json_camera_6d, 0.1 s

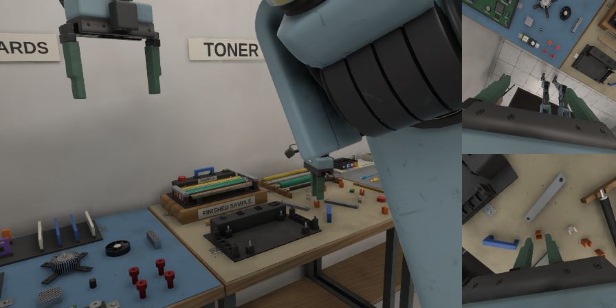R 266 123 1007, 5 98 21, -17 -20 97, 26. L -166 -98 491, 5 98 21, 69 -18 70, 110. Base. Camera 384, -5 -98 -21
{"right": {"position": [0.266, 0.123, 1.007], "rotation": [-0.984, 0.084, -0.156, -0.170, -0.195, 0.966], "gripper": 0.026}, "left": {"position": [-0.166, -0.098, 0.491], "rotation": [-0.726, -0.109, 0.678, 0.686, -0.184, 0.704], "gripper": 0.110}, "base": [0.000, 0.000, 0.000]}

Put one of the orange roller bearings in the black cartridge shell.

{"right": {"position": [0.266, 0.126, 1.008], "rotation": [-0.985, 0.083, -0.153, -0.166, -0.196, 0.966], "gripper": 0.026}, "left": {"position": [-0.166, -0.098, 0.491], "rotation": [-0.726, -0.109, 0.679, 0.686, -0.184, 0.704], "gripper": 0.110}, "base": [0.000, 0.000, 0.000]}
